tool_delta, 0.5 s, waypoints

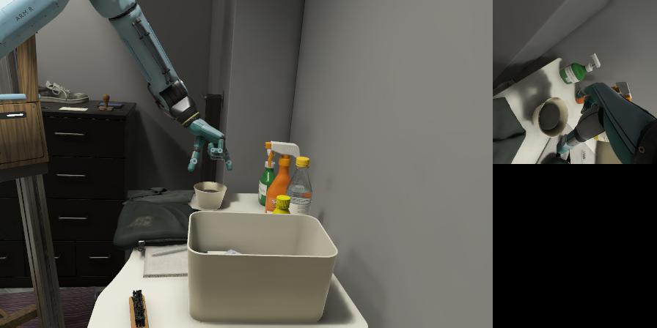R -75 324 1117, 11 94 -32, 95 0 31, 69, tips 15 -12 123, 16 101 125, 6 44 75, -9 41 66, -21 39 59. Camera 1166, 2 27 96, 100 -8 0

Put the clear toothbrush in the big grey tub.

R429465525507508539474t499515501i500477484m500500501r500500499l500500500
